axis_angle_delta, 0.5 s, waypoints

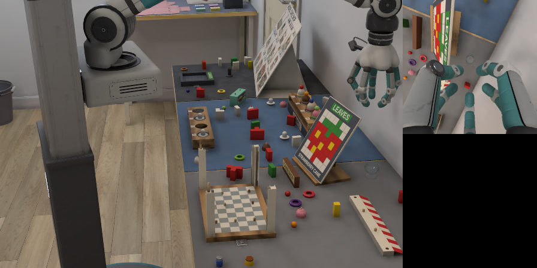R 678 -310 225, 0 1 -100, 66 -75 -1, 46, tips 0 -31 146, 30 -10 146, 18 25 146, -18 25 147, -29 -10 147. Base. Camera -185 -1430 756, 29 86 -42, 94 -34 -3

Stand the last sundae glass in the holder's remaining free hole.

position: 0.5 -2.6 -15.0; rotation: 0.15 0.74 0.66 2.3; gripper: 4.6; thumb: 0.0 0.0 0.0; index: 0.0 0.0 0.0; middle: 0.1 0.1 0.0; ring: 0.0 0.0 0.0; little: 0.0 0.0 0.0
